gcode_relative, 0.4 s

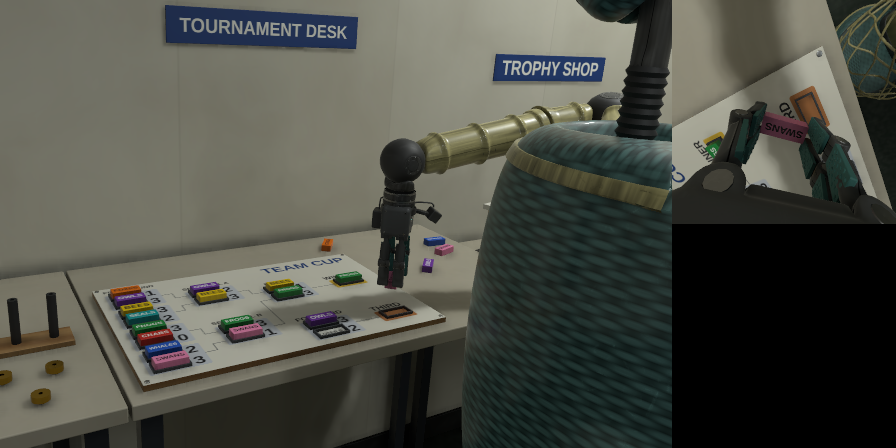R 566 -189 71, 1 -1 -100, -58 81 -1, 55. Base. Camera -266 729 545, 71 -64 -29, -66 -75 5

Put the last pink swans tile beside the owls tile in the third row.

G91 G1 X-17.3 Y110.8 Z-3.0 A0.2 B0.5 C-28.1 S44.2
